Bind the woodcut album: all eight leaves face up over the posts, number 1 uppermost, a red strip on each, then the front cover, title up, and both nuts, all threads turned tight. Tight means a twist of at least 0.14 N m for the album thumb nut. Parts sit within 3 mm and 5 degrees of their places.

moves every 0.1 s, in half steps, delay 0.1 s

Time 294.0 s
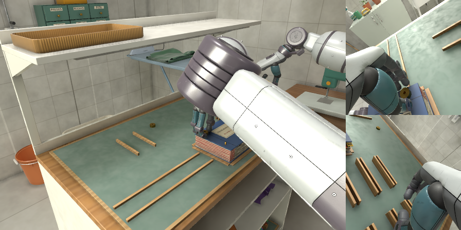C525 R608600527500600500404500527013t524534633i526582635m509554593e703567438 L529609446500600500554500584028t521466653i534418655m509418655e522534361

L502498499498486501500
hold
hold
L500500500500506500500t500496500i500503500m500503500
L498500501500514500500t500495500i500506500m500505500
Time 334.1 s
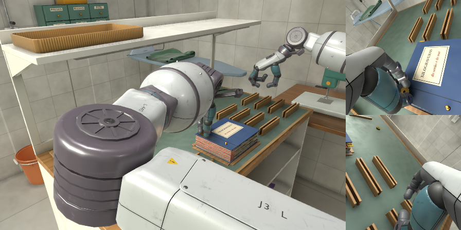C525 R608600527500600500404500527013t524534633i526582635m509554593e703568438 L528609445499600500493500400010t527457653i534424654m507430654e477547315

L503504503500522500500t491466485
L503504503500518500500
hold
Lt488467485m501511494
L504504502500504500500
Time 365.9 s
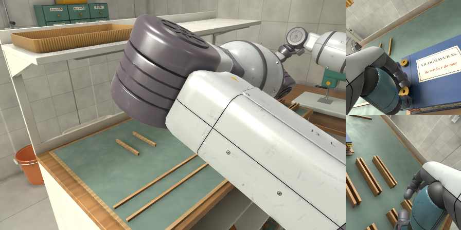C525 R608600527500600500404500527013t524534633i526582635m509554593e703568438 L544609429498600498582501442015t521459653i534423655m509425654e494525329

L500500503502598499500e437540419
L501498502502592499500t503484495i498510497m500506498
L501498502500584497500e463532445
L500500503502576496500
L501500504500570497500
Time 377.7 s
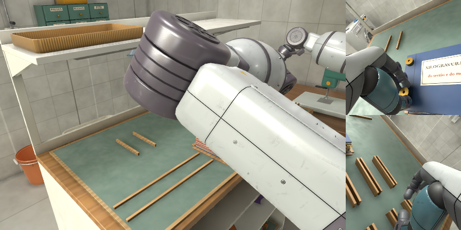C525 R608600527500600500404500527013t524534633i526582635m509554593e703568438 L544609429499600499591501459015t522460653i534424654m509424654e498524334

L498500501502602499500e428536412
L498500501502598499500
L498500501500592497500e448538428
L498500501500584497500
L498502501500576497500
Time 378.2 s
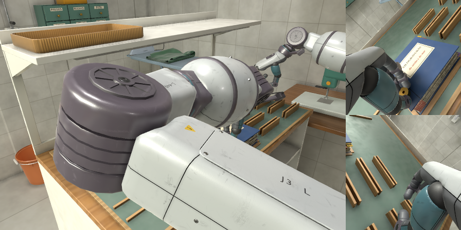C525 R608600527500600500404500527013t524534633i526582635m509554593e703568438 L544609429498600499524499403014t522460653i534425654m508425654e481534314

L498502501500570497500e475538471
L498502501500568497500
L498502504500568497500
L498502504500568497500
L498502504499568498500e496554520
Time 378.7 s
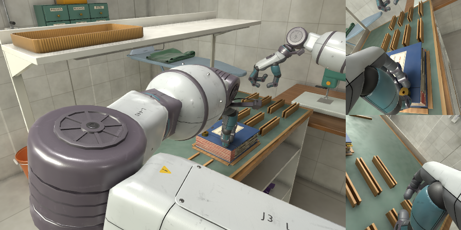C525 R608600527500600500404500527013t524534633i526582635m509554593e703568438 L544609429498600500460499408014t522460653i534426654m508426654e475545308

L498502504497572500500
L498502504497574500500
L500504503499552498500
L500502503499524498500
Le504498507
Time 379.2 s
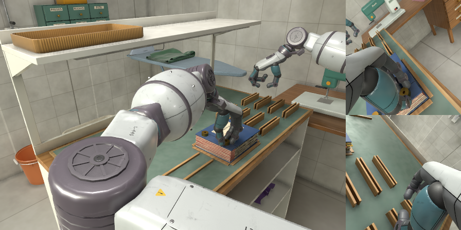C525 R608600527500600500404500527013t524534633i526582635m509554593e703568438 L544609430499600501415500447014t523461653i534426654m508427654e475559315

hold
hold
L501502502500496500500t500486496i499507498m500504498
L501502502500490500500t500494498i499503499m500502499
L501500502500478500500t501500500i500499500m500499500
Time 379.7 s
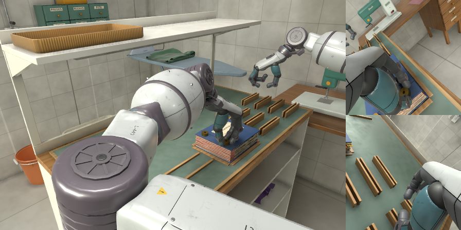C525 R608600527500600500404500527013t524534633i526582635m509554593e703568438 L544609430500600501414500449014t522460653i534426654m508427654e475558316

L501500502498466501500t500501500
Re498500501 L501498502500450500500t501500500i500498500m500499500e495456470
L502498499500436500500t501500500m500499500
L503496497500432500500t501501500i500497500m500498500
L503496497502432499500t501504500i500494500m500494500e507434478
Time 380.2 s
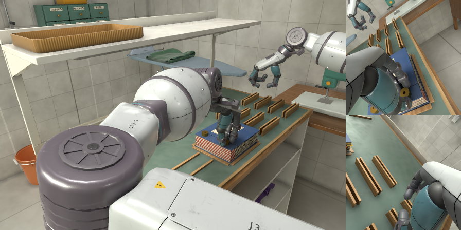C525 R608600527500600500404500527013t524534633i526582635m509554593e703568438 L544609430499600499438499421018t522463653i534423654m508425654e474550310

L502498499503432500500t500505499i500494500m500494500
L502498499501432502500t500504500m501495501e507478502
L502500499500428500500t499501500i500499500m501497501e500526518
L499502498500422500500t499499500e498560534
L498500501501416502500e509556553
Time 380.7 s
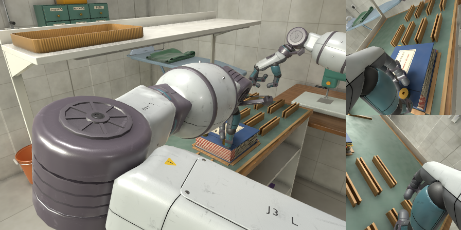C525 R609600527500600500404500527013t524534633i526582635m509554593e703568438 L545609429500600499497499400030t522468653i534417654m509419654e476542309

L500500500500408503500t500499500
L503498500500402503500
L506498500500398503500e562458589
L503500500497396503500e570456593
L503500500497394503500e583444592
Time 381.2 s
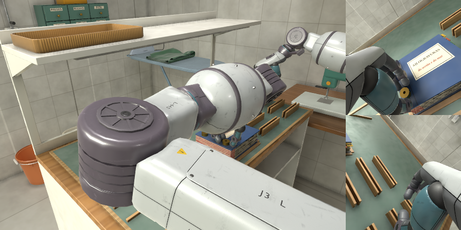C525 R608600527500600500404500527013t524534633i526582635m509554593e703568438 L545609429501600501579500439028t521467653i534418654m509418655e487543331

L503502500497394503500e594424583
L502502499495394504500e601414573
L502500499495394504500e602422565
L502500499497394503500e590448557
L500500500498408501500e562484547
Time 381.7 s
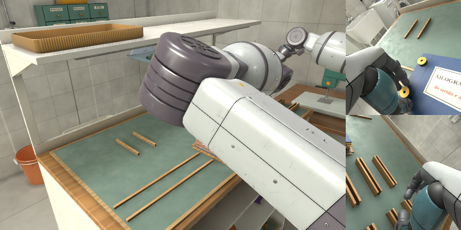C525 R608600527500600500404500527013t524534633i526582635m509554593e703568438 L545609429500600500595500530028t521467653i534418654m509418655e510526348

L498500501497446500500
hold
L502500499497498500500
L502500499
L500502500498502501500t500498500i500502500m500503500
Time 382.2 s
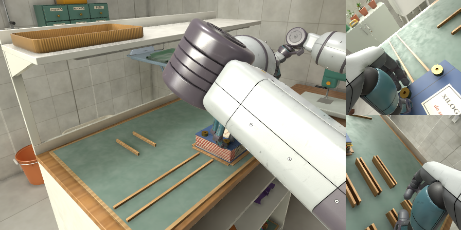C525 R608600527500600500404500527013t524534633i526582635m509554593e703568438 L544609429500600500580501560028t521467653i534418654m509418655e514526351

L500502500498508501500t500495500i500505500m500505500
L500500500500514500500t500491500i500508500m500505500
L499502498500526500500t500491500i500504500m500505500
L499502498500542500500t500496500i500505500m500505500
L500502497499570498500t500497498i499501499m500502499e475478466
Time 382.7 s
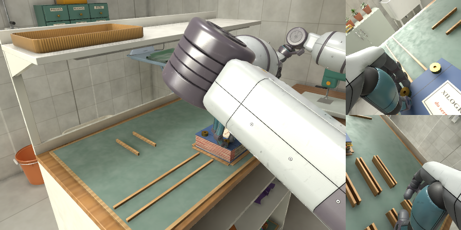C525 R608600527500600500404500527013t524534633i526582635m509554593e703568438 L544609429499600499586501551018t522462654i534423655m509423655e513525350

L500502497499594498500t500491497i499505499m500503498
L500502497500604500500t500485495i498507497m499506496e446482435
L500502500502604499500m499506497
L500502500502606499500t500485496i499509498m499506498e412536420
L499500498502606499500i499509498m500506498
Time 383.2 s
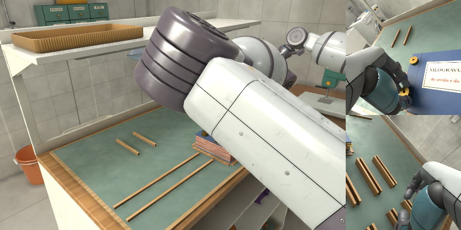C525 R608600527500600500404500527013t524534633i526582635m509554593e703568438 L544609429499600499597501474015t522460653i534424654m509425654e502522337

L497500500502606499500
L500502500502604499500e429540413
L500502500500596497500
L500502500500590497500e453536435
L500502503502584496500
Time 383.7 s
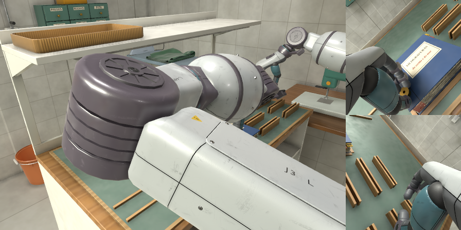C525 R608600527500600500404500527013t524534633i526582635m509554593e703568438 L544609429498600499530499404014t521460653i534425655m509426654e480534313

L500502503500576497500
L498502501500570497500
L500502503500568497500
L500502503500568497500e484566503
L500502503499568498500e488576513
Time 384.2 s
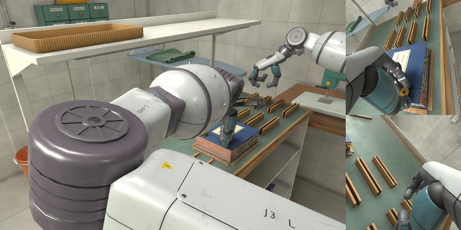C525 R608600527500600500404500527013t524534633i526582635m509554593e703568438 L544609429499600500463499407014t521460653i534425655m509426654e474547308

L500504503499570498500
L500504503499574498500
L500504503500572500500
L500504503500546500500e512530535
L501504502497518500500
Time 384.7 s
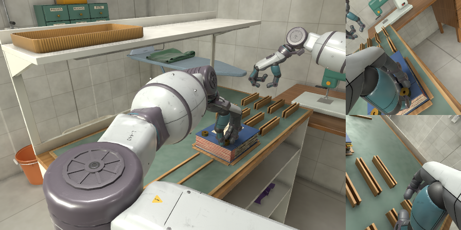C525 R608600527500600500404500527013t524534633i526582635m509554593e703568438 L544609430500600501416500446014t521461653i534425655m509427654e475562316

hold
hold
L501504502498496501500t501488497i499506498m500503499
L503504500498490501500t500496499i500502499m500501500
L503502500500478500500t500501500i500499500m500499500
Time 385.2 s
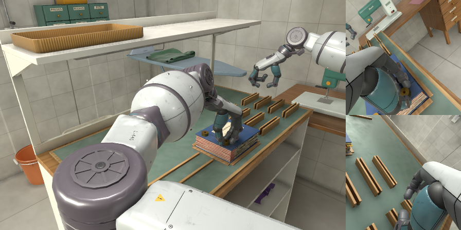C525 R608600527500600500404500527013t524534633i526582635m509554593e703568438 L544609430500600500414500448014t521461653i534425655m509427654e475561316

L503500500500466500500e493472477
L502500499500450500500t501500500i500498501m500499500
L502498499500438500500t501500500i500498500m500499500
L502498499500432500500t501502500i500496500m500497500e500440473
L502498499500430500500t501505500i500493500m500493500
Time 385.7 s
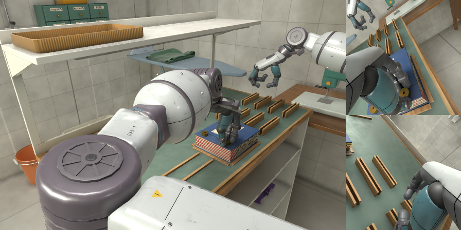C525 R608600527500600500404500527013t524534633i526582635m509554593e703568438 L544609430499600500438499421018t521463653i534424655m509425654e474554310

L502496499501432502500
L502498499501432502500t500503500i500497500e504490505
L502498499501426502500t499500500e499536520
L499502498500420500500t500499500e506534534
L498500501501414502500
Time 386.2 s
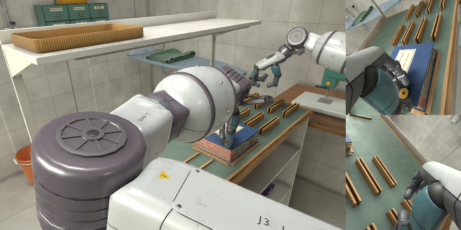C525 R608600527500600500404500527013t524534633i526582635m509554593e703568438 L545609429500600499505499400029t521467653i534418655m509418654e475549312

L503498500501406502500
L506498500500400503500e550468581
L503500500498398504500
L501500502497396503500e567476595
L503502500497394503500e581448589
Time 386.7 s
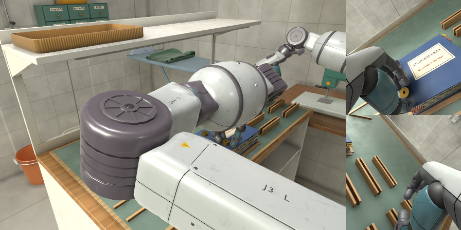C525 R608600527500600500404500527013t524534633i526582635m509554593e703567438 L545609429501600500574500433028t521467653i534418655m509418654e484545327

L503502500497394503500e597414580
L503500500495394504500e603412572
L502500499495394504500i499500500e601424563
L500502500497394503500e587454557
L498502501497410503500
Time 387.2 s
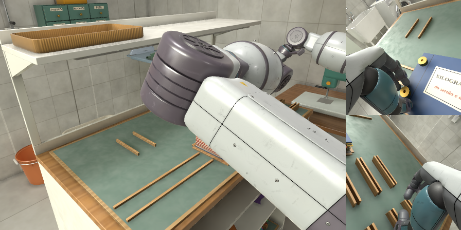C525 R609600527500600500404500527013t524534633i526582635m509554593e703568438 L545609429500600500597500522028t521467653i534418654m509418654e506528346

L498502501496450501500
hold
hold
L502502499
L502502499498502501500t501496500i500502500m500502501
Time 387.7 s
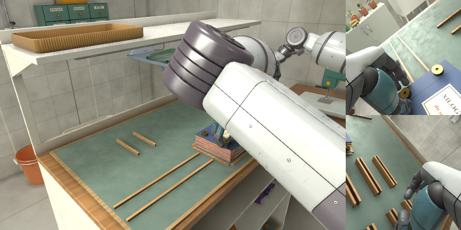C525 R608600527500600500404500527013t524534633i526582635m509554593e703568438 L544609429499600499580501560028t521467653i533418654m509418654e513527351

L500502500500508500500t500493500i500506500m500505501
L499502498500516500500t500494500i500509500m500508500
L499502498497526500500t500494500i500504500m500506500e496488490
L500504497497544500500t500498500i501500500m500502500
L502504499500574500500t500493498i500501499m500501499
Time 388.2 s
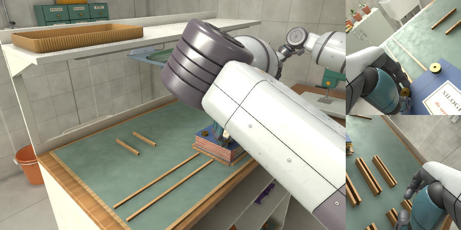C525 R608600527500600500404500527013t524534633i526582635m509554593e703568438 L544609429499600499588501547018t522463654i534424655m509425655e512525349

L502504499500596500500t499488496i499505498m500503498e455478446
L500502497500604500500t499484495i498509498m500507497
L500502497500606500500i499509497m500507497
L499502498500606500500e410538419
L500502500500606500500i499509497
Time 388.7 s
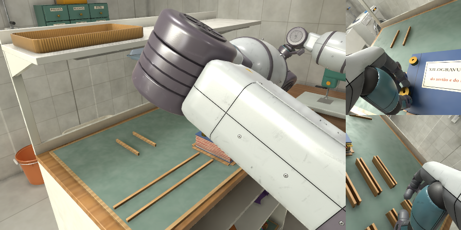C525 R608600527500600500404500527013t524534633i526582635m509554593e703568438 L544609429499600499593501463015t523460653i534423655m509425654e496525332

L497502500499606498500e419542411
L500502500502604499500
L500502500502596499500e440538419
L498502501502590499500
L500502503502582499500
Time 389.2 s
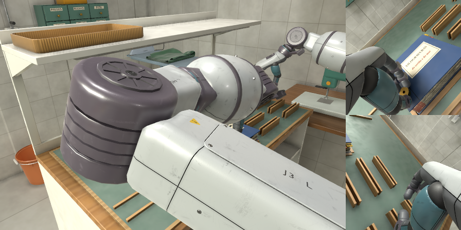C525 R608600527500600500404500527013t524534633i526582635m509554593e703568438 L544610429498600499528499404015t523460653i534424654m509425654e480535313

L500502503500576497500e471536464
L500502503500572497500
L500502503502570499500
L500502503502568499500e481578503
L500502503500568497500
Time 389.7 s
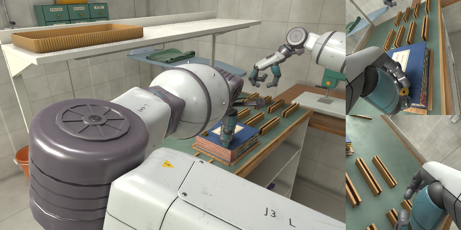C525 R608600527500600500404500527013t524534633i526582635m509554593e703568438 L544610429498600500462499407015t522460653i534424654m509425654e474547308

L500502503499570498500
L500502503500574500500
L500502503499570498500
L500502503499544498500
hold
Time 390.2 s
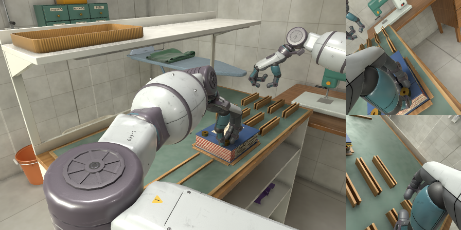C525 R608600527500600500404500527013t524534633i526582635m509554593e703568438 L544609430500600501418500443015t522461653i534424654m509426654e475561315

L501502502498504501500
hold
hold
L501502502500496500500t499489497i499505499m500504499
L503502500500490500500t500497499i500501499m500501499e498486491
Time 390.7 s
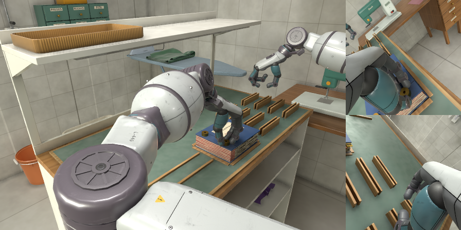C525 R608600527500600500404500527013t524534633i526582635m509554593e703568438 L544610430500600500414500449015t522461653i534425654m509426654e475562316

L503500500500478500500t500501500i500499500m500499500
L503500500500466500500
L502498499500450500500i500498500m500499500
Re500502500 L502498499500438500500t501500500m500499500e494448468
L502496499501432502500t501502500i500495501m500496500
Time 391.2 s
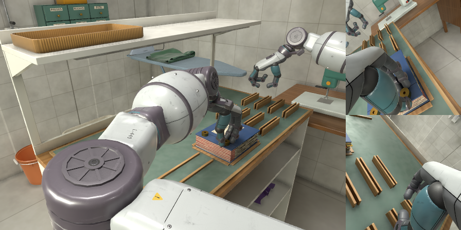C525 R608600527500600500404500527013t524534633i526582635m509554593e703568438 L544610430500600500429499429019t522464653i534424654m509425654e474557312

L502496499501432502500t501504500m500496500
L502496499502432499500i500497500
L502498499502432499500t500502500m500497500e505484503
L500500497501426502500t499500500i500499500e503528521
L499500498501420502500m500498501e509534537
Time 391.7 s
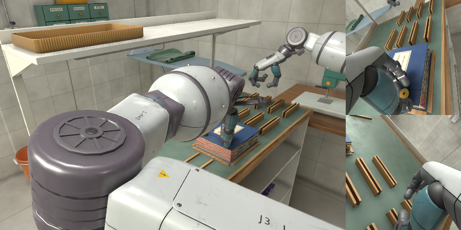C525 R608600527500600500404500527013t524534633i526582635m509554593e703568438 L545609429500600499484499401027t522467653i534419654m509420654e475545309

L500498500501414502500m500498501
L503498500500406503500i500499500e539474569
L503498500500400503500e553462581
L503498500500398503500
L502502499497396503500e565478592
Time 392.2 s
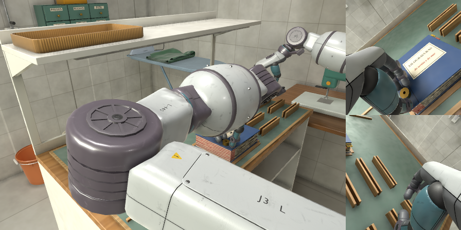C525 R608600527500600500404500527013t524534633i526582635m509554593e703569439 L545609429501600500567500426029t522467653i534418654m509418655e484545326

L501498502497394503500e582446591
L503500500497394503500e597418583
L504500499495394504500e601416573
L502500499495396504500e601424563
L498502501497396503500e587454557
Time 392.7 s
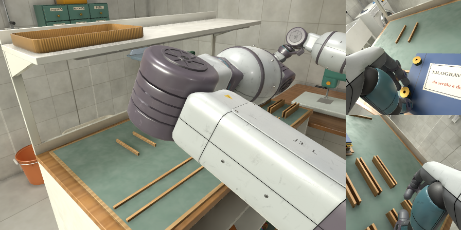C525 R608600527500600500404500527013t524534633i526582635m509554593e703568438 L545609429501600500600499504029t521467653i534418654m509418655e501532343

L498502501498410501500
L498502501497448500500e528504526
hold
Lt502500500
hold
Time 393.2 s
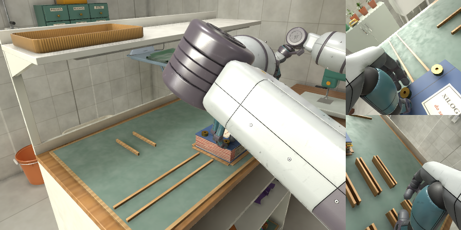C525 R608600527500600500404500527013t524534633i526582635m509554593e703568438 L544609429500600500580500560029t520467653i534418654m509418655e514526351

L500502500498502501500t501496500i500502500m500503500
L499502498498508501500t500494500i500506500m500506500
L499502498498516501500t500495500i500509500
L499502498500528500500t500494500i500505500m500506500
L499502498500540500500t500494500i499505500m500505500
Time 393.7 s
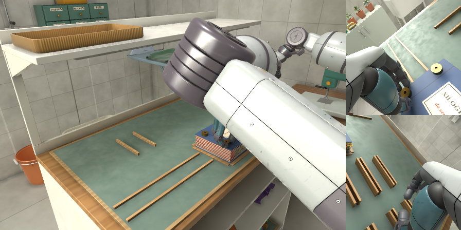C525 R608600527500600500404500527013t524534633i526582635m509554593e703568438 L545609429499600499583501555020t522463654i534423655m509422655e513526351

L499502498499558498500t500495499i499502499m500502499
L502504499497572500500t500490497i499506498m500503498e471484464
L502504499500576500500t500484495i498509497m499505497
L502502499500576500500t499485495e459486451
L500502497500578500500t499485495i498511497m500507497
